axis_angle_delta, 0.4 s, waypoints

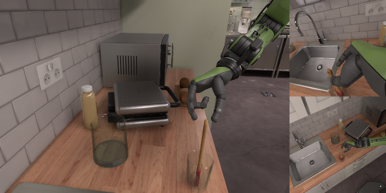R 460 -309 196, 57 42 -70, 59 -81 0, 17, tips 15 25 124, 15 70 125, 6 44 74, -10 40 66. Camera 852 -114 429, -64 -65 -41, -71 70 0

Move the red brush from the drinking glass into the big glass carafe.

position: 1.7 1.2 -2.0; rotation: -0.20 0.11 -0.97 0.2; gripper: 1.1; thumb: 0.0 0.3 0.0; index: 0.0 -0.3 0.0; middle: 0.0 -0.1 0.0; ring: -0.1 0.0 0.0
